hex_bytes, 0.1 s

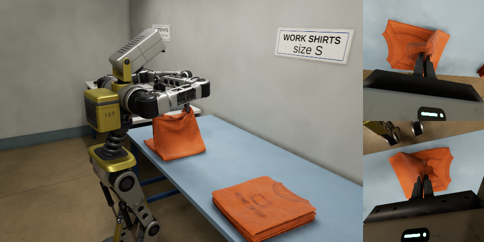R -122 492 1460, -4 100 6, -55 -7 83, 5. L 44 492 1557, 5 99 -10, 48 -11 -87, 4. Base. Camera 724, 1 34 94, 100 -2 0

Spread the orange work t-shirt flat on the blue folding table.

80077B78B80C7F1823FF38038A07A57EA8187DAFFF800800800
